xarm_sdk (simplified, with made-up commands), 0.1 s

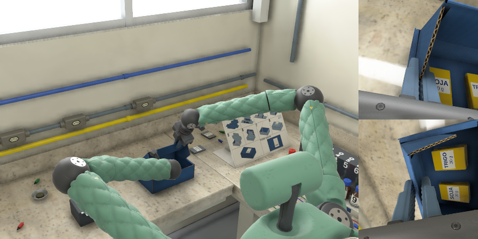R 884 -192 180, 50 0 -87, -87 -1 -50, 11. L 862 -19 111, 87 3 -49, 2 -100 -2, 2. Base. Camera -460 704 1121, 74 -50 -45, -56 -83 1
right.set_servo_cartesian([883.8, -191.9, 180.4, -150.3, 0.0, -89.5])
right.set_gripper_position(84)
left.set_servo_cartesian([862.5, -18.8, 110.8, -177.7, -61.0, -1.0])
left.set_gripper_position(18)
base.move(0.0, 0.0, 0.0)

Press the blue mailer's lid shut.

right.set_servo_cartesian([886.5, -192.1, 177.2, -146.3, 0.1, -89.5])
right.set_gripper_position(45)
left.set_servo_cartesian([861.4, -19.9, 113.0, -180.4, -60.9, 0.3])
left.set_gripper_position(1)
